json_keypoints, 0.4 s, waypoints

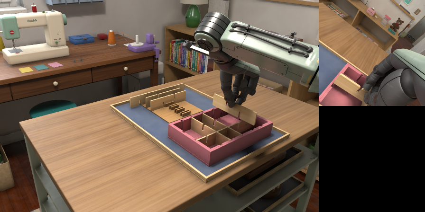R 533 -59 970, 0 -7 -100, -16 -98 7, 0, tips 20 47 148, 32 64 149, 10 65 149, -14 51 68. Base. Camera 162 653 1330, 61 -65 -44, -72 -69 2
{"arm": {"points": [533.5, -49.8, 1090.0, 534.6, -48.7, 969.6, 531.3, -68.4, 971.0], "thumb": [19.9, 47.4, 147.6], "index": [31.7, 64.0, 149.2], "middle": [9.8, 64.6, 148.8], "ring": [-13.7, 50.7, 67.9]}, "base": [0.0, 0.0, 0.000]}

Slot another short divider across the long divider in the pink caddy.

{"arm": {"points": [534.0, -50.1, 1084.6, 534.0, -49.1, 964.2, 530.5, -68.7, 965.6], "thumb": [23.4, 74.7, 134.9], "index": [28.0, 50.7, 143.5], "middle": [7.2, 51.6, 141.9], "ring": [-13.7, 50.7, 67.8]}, "base": [-0.1, 0.0, 0.000]}
